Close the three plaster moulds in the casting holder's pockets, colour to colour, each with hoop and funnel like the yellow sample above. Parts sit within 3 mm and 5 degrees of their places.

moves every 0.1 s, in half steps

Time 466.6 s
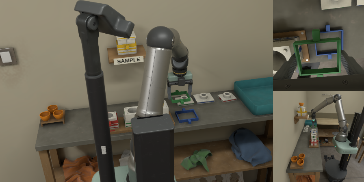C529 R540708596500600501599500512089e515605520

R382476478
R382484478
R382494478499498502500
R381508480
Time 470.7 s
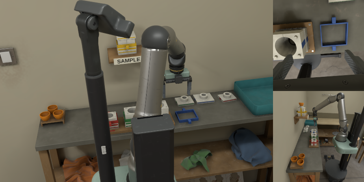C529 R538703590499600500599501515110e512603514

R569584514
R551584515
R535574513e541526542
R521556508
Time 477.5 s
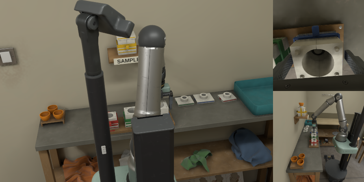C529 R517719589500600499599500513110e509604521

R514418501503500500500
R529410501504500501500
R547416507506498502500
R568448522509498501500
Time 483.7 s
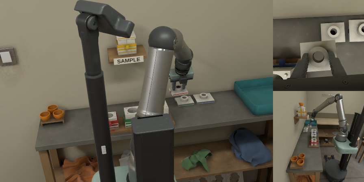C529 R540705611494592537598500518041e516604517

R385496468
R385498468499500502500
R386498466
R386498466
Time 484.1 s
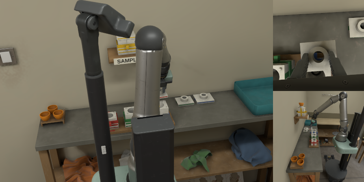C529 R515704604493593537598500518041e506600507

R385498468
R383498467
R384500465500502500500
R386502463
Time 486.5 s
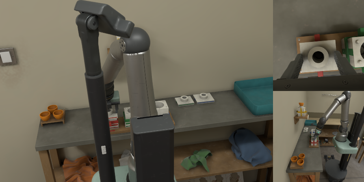C529 R457716581495593537599500513066e494599503

hold
R500492497
R501476491
R511468491496500499500
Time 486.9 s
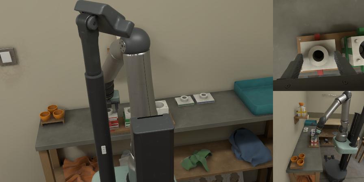C529 R457713580495593537599500513066e494599500

R527472500488500499500
R548478515481498499500
R568482525478498496500
R588490532481500496500
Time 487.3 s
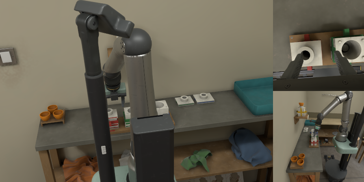C529 R467708583497597525599500514066e496599499

R599500538488500499500
R605504542493500500500
R605504542494500498500
R605504542494500498500e536508539
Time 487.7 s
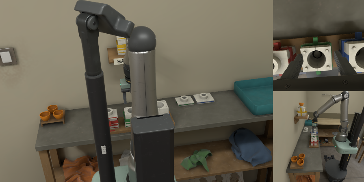C529 R489708592497598518599500514066e500600507

R605504542496500499500
R607504544496500499500
R604504541497500498500
R605506542495500496500
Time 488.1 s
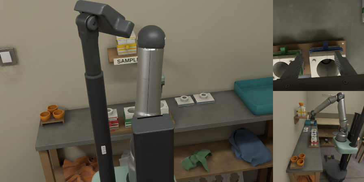C529 R513709601497599514599501514066e509603516

R604508544494500498500
R601512549494500498500
R599518555494500498500
R588526562493500500500
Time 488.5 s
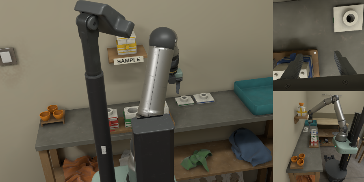C529 R535712612498600509599500515066e520610529

R582534567491500499500
R570536566492498497500
R552536561492500497500
R536530549494500498500
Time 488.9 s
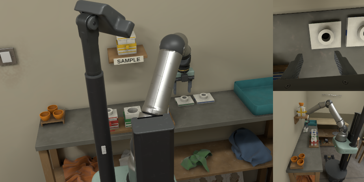C529 R551719626499600502599500515066e530623545

R523524537
R513514519498500499500
hold
R500500503
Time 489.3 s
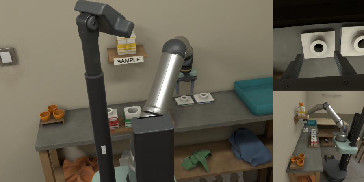C529 R554723631500600499599500515066e532629551

hold
hold
R499514502
R500528507
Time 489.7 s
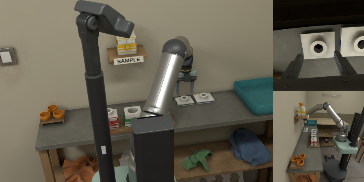C529 R554724631500600500599500515066e532630551

R500538507
R499540504501500498500
R499536502
R499528502
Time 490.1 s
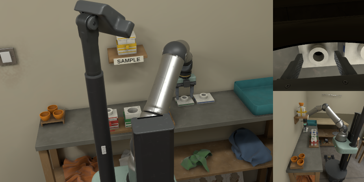C529 R554731632500600500599500515066e533633554

R500514500
R500504500
hold
hold
R500500500500500500466
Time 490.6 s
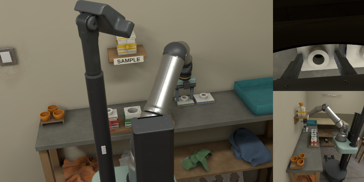C529 R554734632501600500599499515066e533634555

hold
hold
hold
R500496500
R498484496e505492489
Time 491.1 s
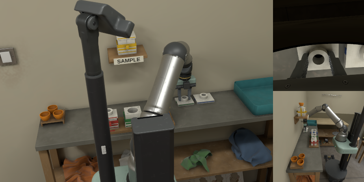C529 R554734632501600500599499515041e533634555

R494466491
R487452471
R474442451
R467432436
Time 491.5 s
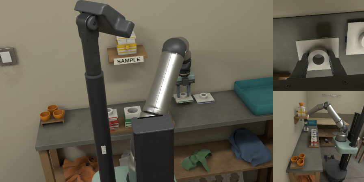C529 R551724626501600501599499515041e531625547

R460426429499502502500
R453428426
R444434427
R432444430
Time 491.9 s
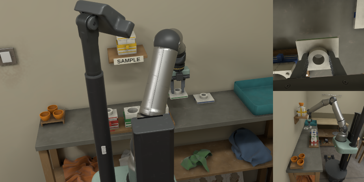C529 R541709610500600501599500514041e522611531

R421456432
R409470438
R404482445
R398492450
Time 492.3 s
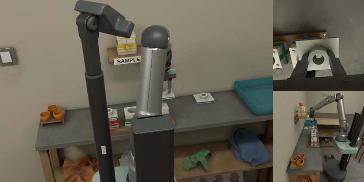C529 R522702597500600501599500514041e510603516

R395500453
R395510460
R396516469
R408522477
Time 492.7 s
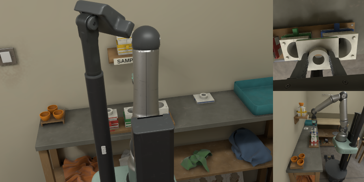C529 R501703588500600500599500514041e503600509

R423524486
R446522493
R465516497
R484508498
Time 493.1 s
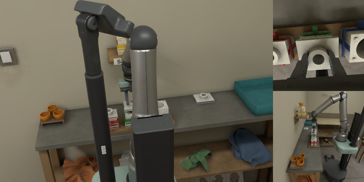C529 R486708586500600500599500514041e501601511

hold
hold
hold
R502510501501502498500
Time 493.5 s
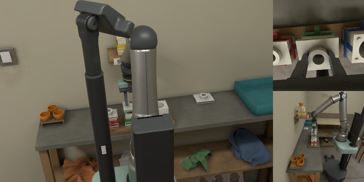C529 R485709586500600500599500514041e501601511

R503518500
R501522498
R501518498
R500510500
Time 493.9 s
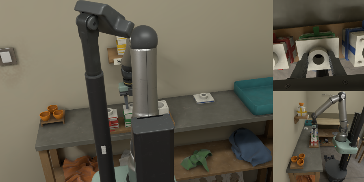C529 R485713585501600500599499513041e501601513

hold
R500502500
hold
R500502500500500500525
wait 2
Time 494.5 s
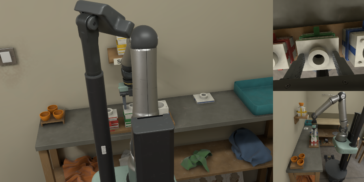C529 R485713585501600500599499513067e501602514

hold
R500498500
R500484500
R504468501
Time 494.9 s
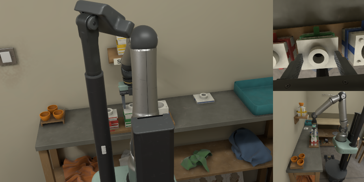C529 R485711585501600500599499513066e501601513

R522470504
R545482510
R573488519
R594492524
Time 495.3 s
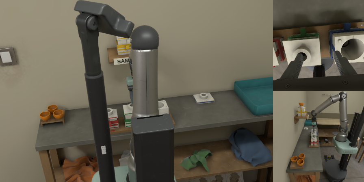C529 R498707588500600500599499513066e503601511

R605496532500502500500
R609502540
R607510546e549518545
R604516554
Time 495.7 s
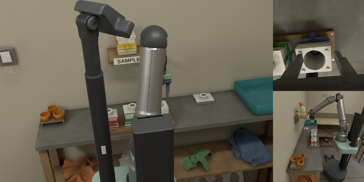C529 R521708598500600500599500513066e511604518

R604520558
R601522559
R600522560
R601522562
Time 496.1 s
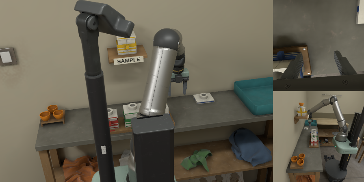C529 R544713611500600500599500513066e523611531

R601524562
R600524560500502500500
R598524562
R596524562
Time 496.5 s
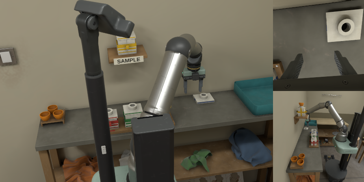C529 R566718625500600499599500512066e535625544

R585524557
R571522549
R550516537
R531510525
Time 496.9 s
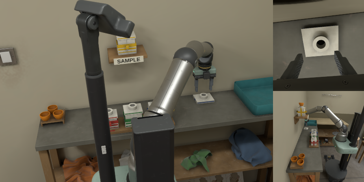C529 R580722634500600500599500512066e543640554

R515504513
hold
hold
hold
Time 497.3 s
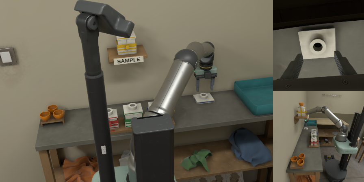C529 R581722635500600500599500512066e544642555

R498514506
R496530509
R496540509
R498542506
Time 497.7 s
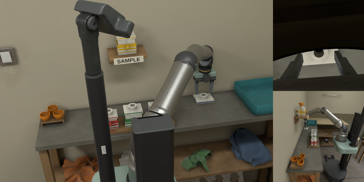C529 R581729637500600500599500512066e544645557

R499538504
R499528502
R500514500
hold
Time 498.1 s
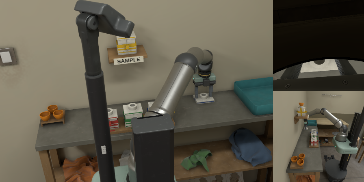C529 R581734637500600500599500512066e545648559

hold
R500500500500498500466
hold
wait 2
R500496500
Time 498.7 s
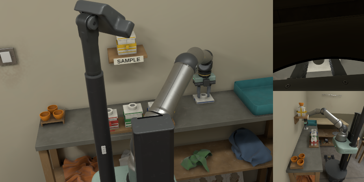C529 R581734637500600500599500513041e545648559

R500480500
R497460498
R484442488
R469434478e485444467
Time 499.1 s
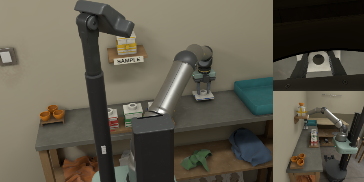C529 R579726636500600500599500513041e543643556

R446440458
R424454442
R410462434
R406464432
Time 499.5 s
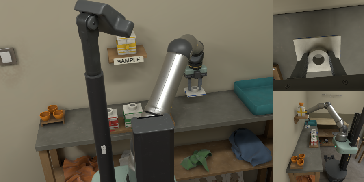C529 R564715624501600501599499513041e535625544

R405464430
R405462430
R405462430
R405464430
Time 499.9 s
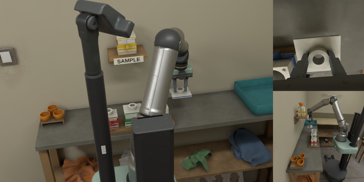C529 R543707609500600501599499513041e522610529

R405462430
R406466432
R419486438
R432508450
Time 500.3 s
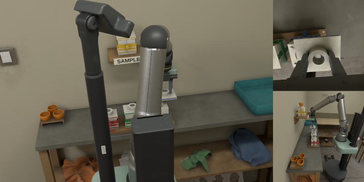C529 R525701596501600501599499513041e510602514

R454520469499498502500
R473524483
R490516493
hold
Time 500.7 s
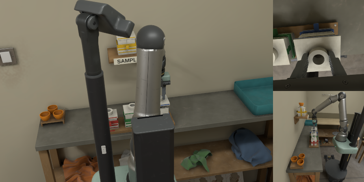C529 R516706589500600500599500513041e507601512

hold
hold
R499508502
R498518503501500498500
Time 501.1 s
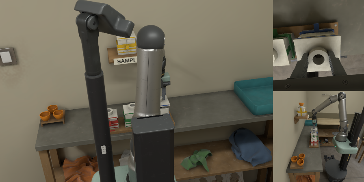C529 R516707589500600500599500513041e508601512

R498522503
R499518502
hold
R500502500
hold
hold
R500500500
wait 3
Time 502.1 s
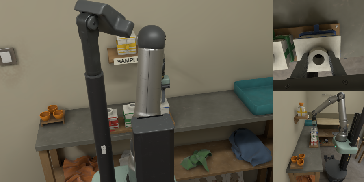C529 R516710590501600501599499513041e508602514

R500500500500500500525
hold
hold
hold
R500494500
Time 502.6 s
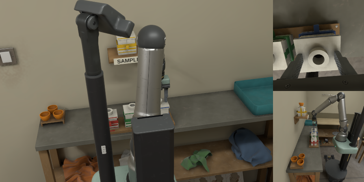C529 R516710590501600501599499513066e508602514

R498478499
R491466496500498500500
R468466489500494500500
R439474485500490500500
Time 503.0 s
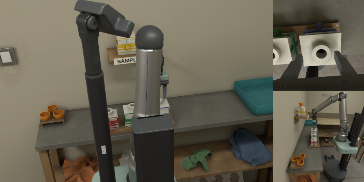C529 R513704589501600501599499515066e506601510

R409490486498482499500
R391502490498476499500
R382508493499474502500
R379510493499474502500
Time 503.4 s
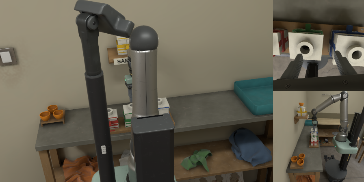C529 R490703586501600500595499531066e501600508

R378512495500474500500
R380510494500474500500
R379510493499474502500
R378512495500472503500
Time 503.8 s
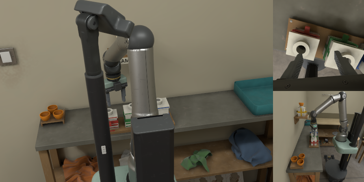C529 R463706585501600500587499550066e498602515

R379512493500472503500
R379510493500474500500
R379510496500474500500e471526560
R378512500499474502500
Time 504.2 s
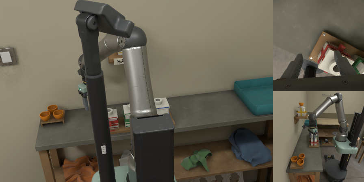C529 R436708583501600500574499567066e491606526

R381514507499476502500
R383516518502480501500
R385516532502484501500
R393518541500488500500
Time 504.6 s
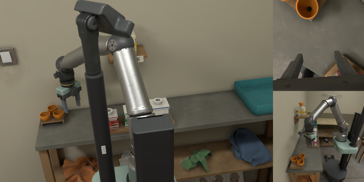C529 R410711587501600500563500578066e479617541

R409520547500492500500
R431516544
R454512536
R473508523
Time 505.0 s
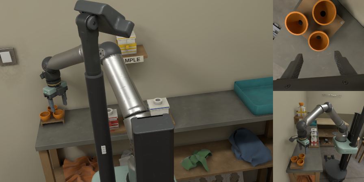C529 R395715595501600499560500580066e466629551

R487502511
hold
hold
R498516503500498503500
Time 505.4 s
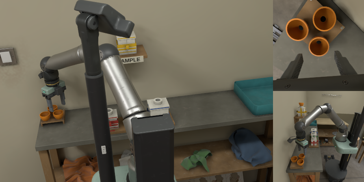C529 R392715597501600500560500580066e465630552

R494532508
R494542508
R496542505
R498538503
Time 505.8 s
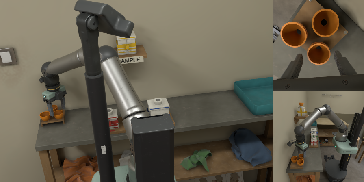C529 R391722598500600500559500580066e463634554

R499530502
R500516500
hold
hold
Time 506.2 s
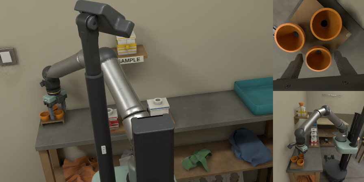C529 R391728599500600500559500580066e463635555

hold
R500500500500500500476
hold
hold
